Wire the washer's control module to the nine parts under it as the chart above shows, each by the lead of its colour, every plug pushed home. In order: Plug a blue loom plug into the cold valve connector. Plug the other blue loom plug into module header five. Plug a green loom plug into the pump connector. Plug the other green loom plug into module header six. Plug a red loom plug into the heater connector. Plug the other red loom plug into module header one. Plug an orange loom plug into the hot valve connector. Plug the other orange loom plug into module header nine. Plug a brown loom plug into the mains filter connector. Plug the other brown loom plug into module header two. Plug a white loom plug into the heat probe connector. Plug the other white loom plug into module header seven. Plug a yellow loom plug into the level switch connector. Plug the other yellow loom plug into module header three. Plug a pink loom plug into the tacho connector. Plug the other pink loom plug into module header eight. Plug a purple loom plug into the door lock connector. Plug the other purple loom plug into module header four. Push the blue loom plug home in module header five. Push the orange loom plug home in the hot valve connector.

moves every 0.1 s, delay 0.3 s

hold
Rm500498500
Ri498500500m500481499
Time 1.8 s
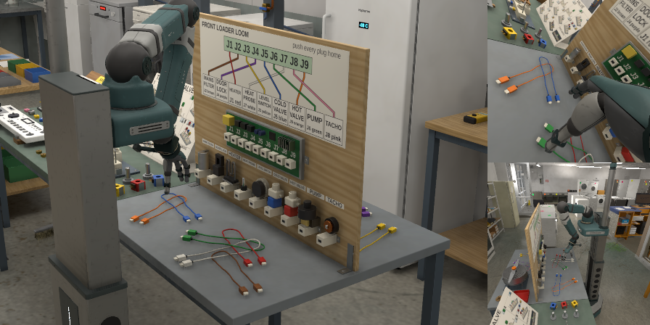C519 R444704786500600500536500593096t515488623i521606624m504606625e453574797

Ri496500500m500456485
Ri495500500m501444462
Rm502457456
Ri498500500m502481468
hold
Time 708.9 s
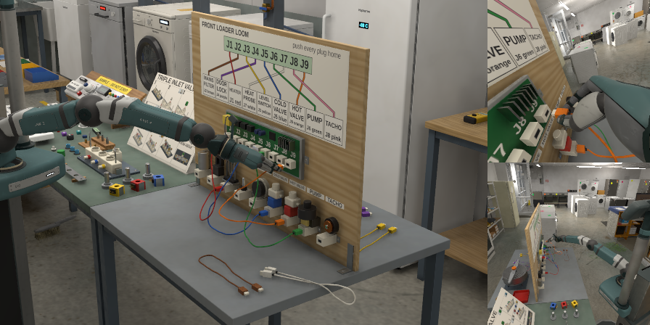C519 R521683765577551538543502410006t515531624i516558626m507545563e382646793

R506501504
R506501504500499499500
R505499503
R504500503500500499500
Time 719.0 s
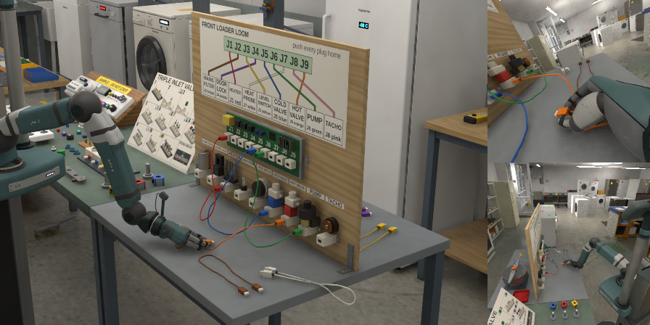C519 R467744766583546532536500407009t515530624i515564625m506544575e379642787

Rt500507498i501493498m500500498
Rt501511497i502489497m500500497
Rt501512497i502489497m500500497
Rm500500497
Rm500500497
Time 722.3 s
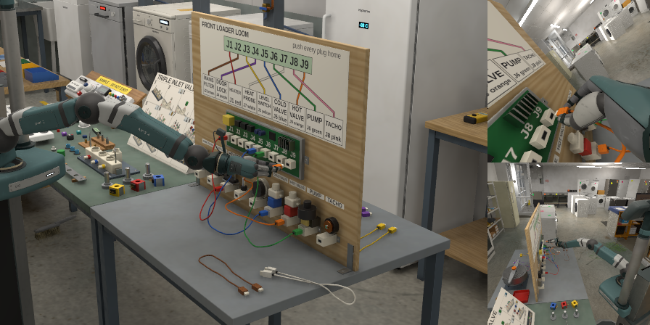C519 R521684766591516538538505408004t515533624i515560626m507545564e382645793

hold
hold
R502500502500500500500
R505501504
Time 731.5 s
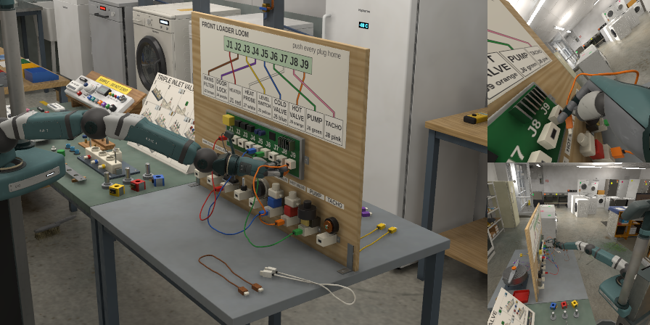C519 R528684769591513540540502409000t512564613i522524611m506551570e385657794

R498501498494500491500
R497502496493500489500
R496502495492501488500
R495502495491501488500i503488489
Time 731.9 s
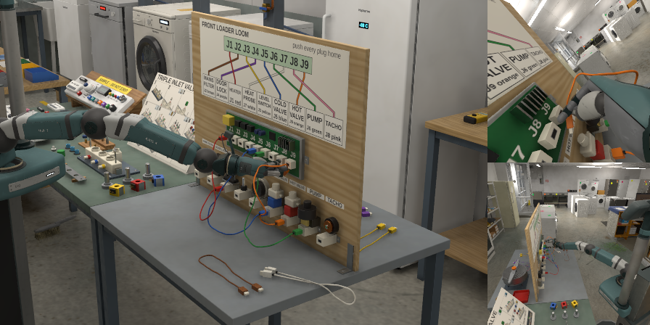C519 R528684769591511540540499409000t512564613i522524611m506551570e385658794

R494502494491502488500
R492502493493502488500
R490501492494502489500
R489501492494502491500
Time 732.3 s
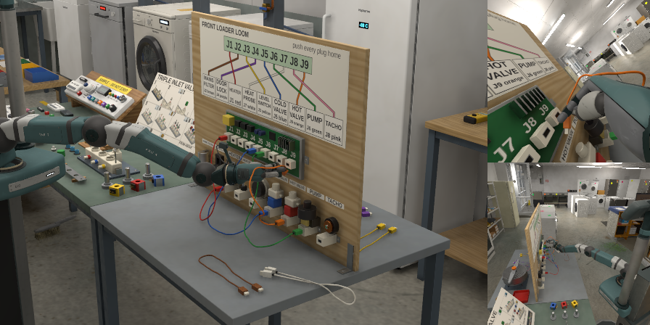C519 R526684768592502539538484409000t512564613i522524611m506551570e386664793

R489501492495502493500
R490501493497502496500
R492500494498501498500
R495500497499501499500
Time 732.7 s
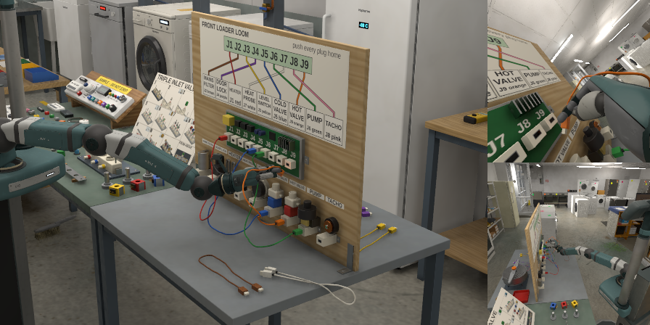C519 R522684764593491536531466411000t512564613i522524611m506552570e386670792

R498500499
hold
hold
hold
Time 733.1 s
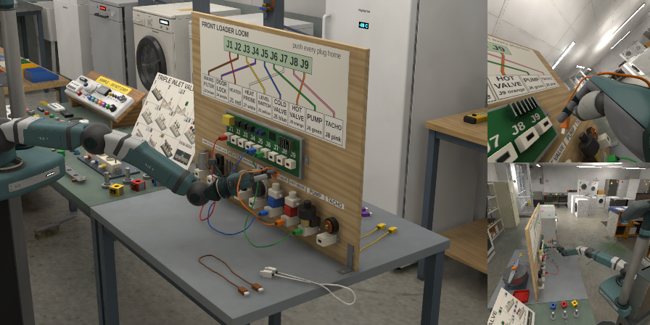C519 R519685762593488534527462412000t512564613i522524611m506552570e385668790

R491502498501501501500
R482505496501501503500
R477505495501501504500
R477506497501501504500
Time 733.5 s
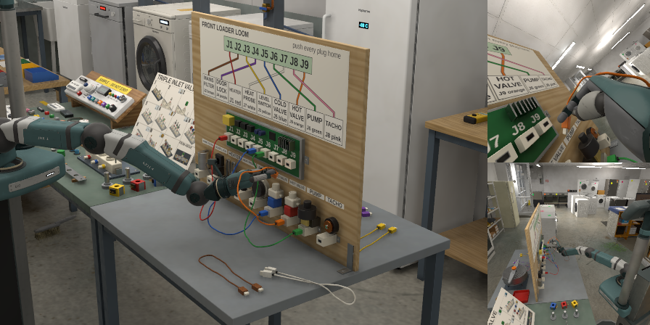C519 R519685762593488534527462412000t512564613i522524611m506552570e385668790

R477508498501501504500
R477508499501501504500
R477508500501501505500
R478509500501501505500
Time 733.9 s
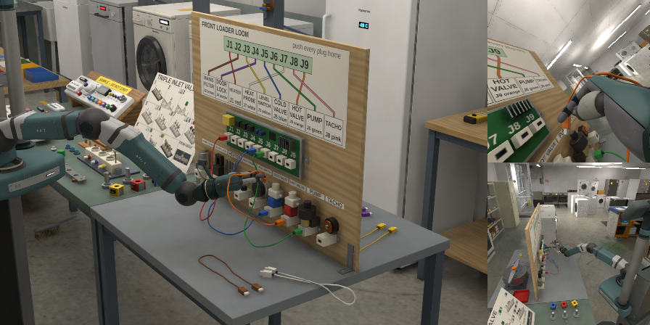C519 R509687760594492532527465411000t512564613i522524611m506552570e383654789

R479511501501501505500
R479511502501501505500
R480511503501501506500i503488489
R480512504501500506500
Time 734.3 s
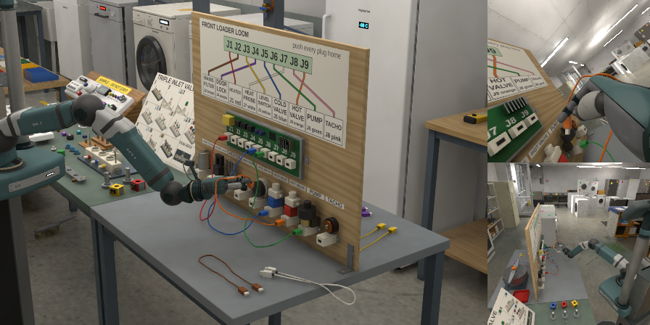C519 R500691759595497530528468410000t512564613i522524611m506552570e380644789

R480512504501500506500
R480512504501500506500
R480511504500500505500
R483511503500500505500
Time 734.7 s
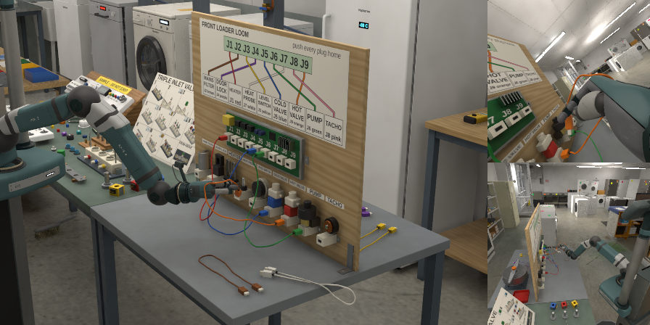C519 R490697760596506529529472409000t512564613i522524611m506552570e378637789

R490507502
hold
R500500500500500500500
hold
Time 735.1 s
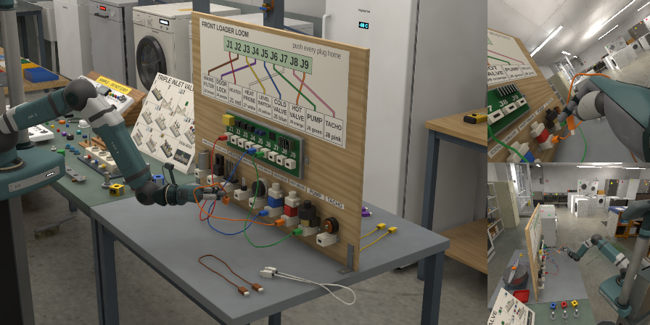C519 R482701762595512528531475408000t512564613i522524611m506552570e375633789

hold
hold
R497508503501500503500
R494517505501499506500
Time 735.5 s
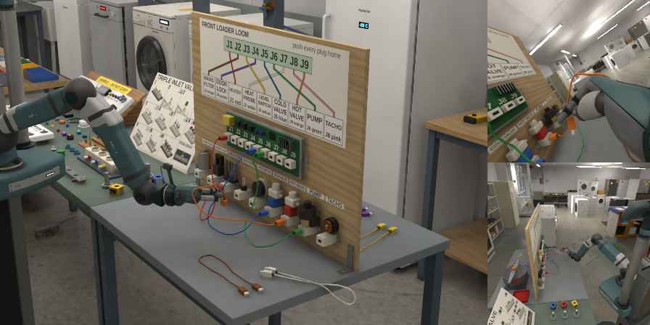C519 R481703762595514528531476408000t512564613i522524611m506552570e375632789

R492521506501499507500
R492522507501499507500
R492523507501499507500
R492523507501499507500
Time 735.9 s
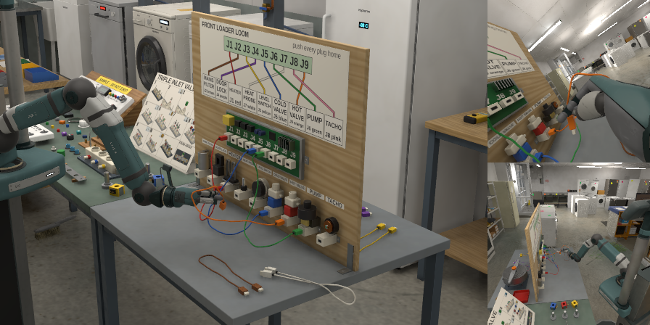C519 R479706763594518529532478408000t512564613i522524611m506552570e375632789

R492522506501499508500
R492522505500499509500
R493522503500499510500
R493522502500499512500
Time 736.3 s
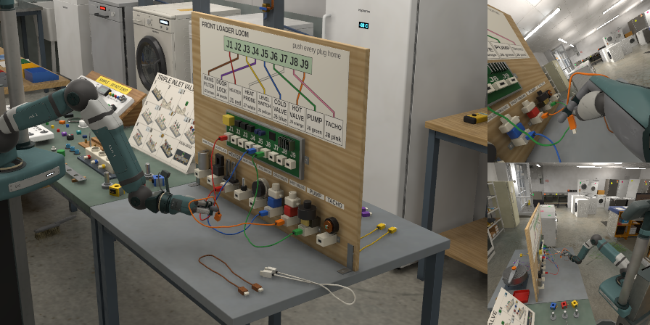C519 R476715766592526530535482408000t512564613i522524611m506552570e376634790

R493522501499499513500
R492521500498498515500
R491520498497498518500
R490518496495496520500
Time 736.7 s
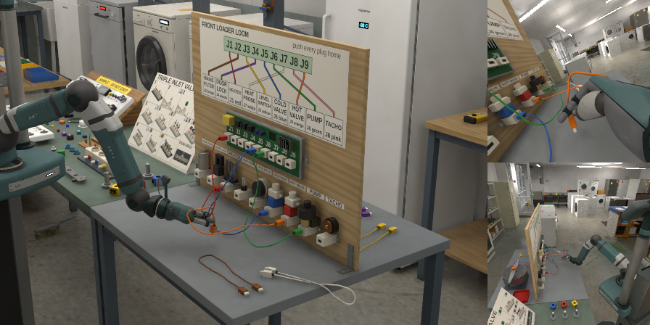C519 R473727768586540531538489408000t512564613i522524611m506552570e376634790

R489515494494495522500
R489511493495494521500
R492506495497496513500
R497502497499499505500
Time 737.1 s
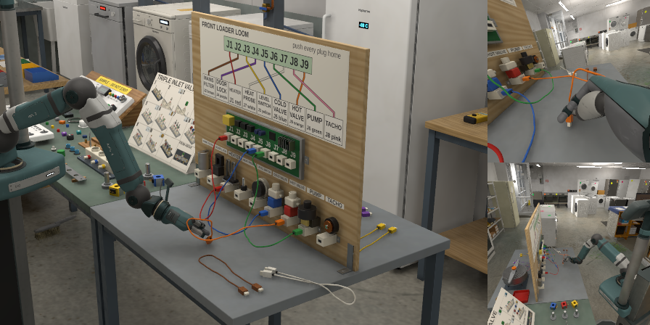C519 R468737767572562532544496410000t512565613i522524611m506552570e375632789

hold
Rt507513491i502492494m500498497
Rt505508495i501498499m500499497
Rt504502499i501502502
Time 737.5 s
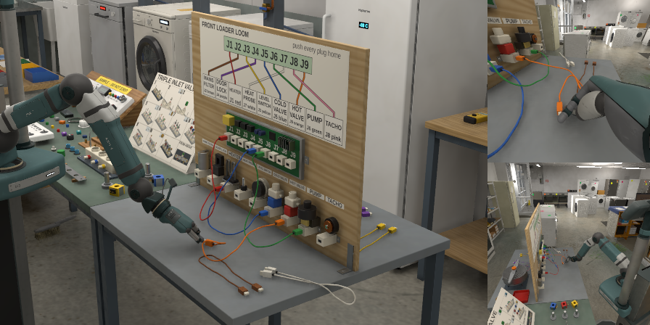C519 R464741766556576532549501413000t512565613i522524611m506552570e373629789

Rt503495503i501506505m500500496
Rt502489505i499513508
R500500499t502484507i499518509
Rt502482507i500516507m500498499
R500500500i501515507m501496501
Rm501495502
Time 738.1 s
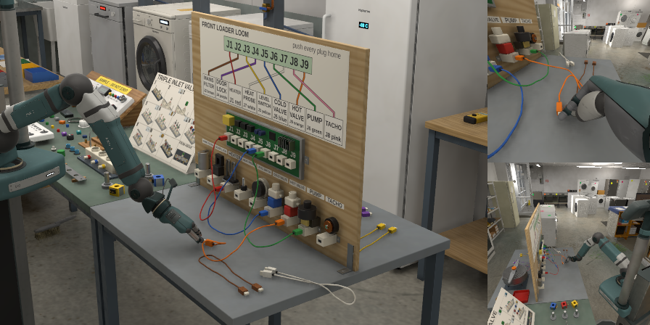C519 R465741765556576532549501413000t511561615i520532618m506552567e373629789

R497493501t503494502m500495501
R492481503i501507503
R483469509499499501500t502494502i502508503m500498500
R474461517498496503500t502489502i501512504m500498503
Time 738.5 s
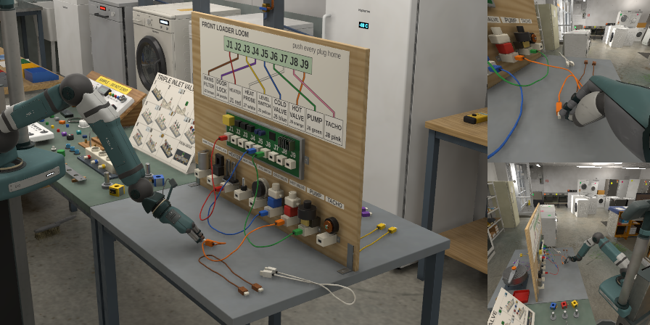C519 R465741765556576532549501413000t509548620i520542623m506548568e373629789

R467462526497494506500t502484502i501516504m500499505
R462469533497491509500t502485502i500517503m500499505
R459474537496489510500t501491501i499512501m500500504
R457475538496488511500t501496501i498508500
